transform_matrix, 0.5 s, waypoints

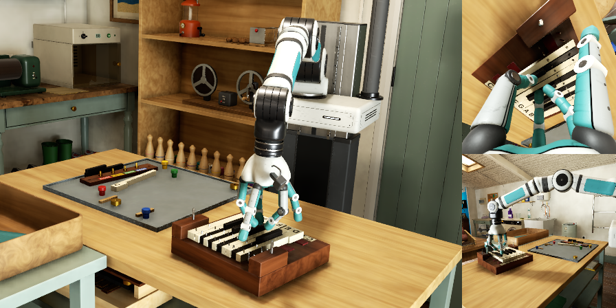R 775 187 904, 2 -1 -100, -26 -96 0, 16, tips 0 -17 145, 97 -31 142, 9 12 146, -9 12 145, -89 -29 145. Base. Camera 1815 628 1358, -86 -43 -26, -46 89 5
matrix: 0.965 -0.263 0.023 0.775 -0.262 -0.965 -0.010 0.187 0.025 0.004 -1.000 0.904; gripper: 0.016; thumb: 0.000 -0.017 0.145; index: 0.097 -0.031 0.142; middle: 0.009 0.012 0.146; ring: -0.009 0.012 0.145; little: -0.089 -0.029 0.145
base: 0.000 0.000 0.000

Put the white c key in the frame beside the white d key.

matrix: 0.956 0.293 0.027 0.728 0.292 -0.956 0.026 0.096 0.034 -0.017 -0.999 0.929; gripper: 0.019; thumb: 0.000 -0.018 0.146; index: 0.111 -0.036 0.131; middle: 0.011 0.014 0.147; ring: -0.011 0.014 0.146; little: -0.108 -0.036 0.132
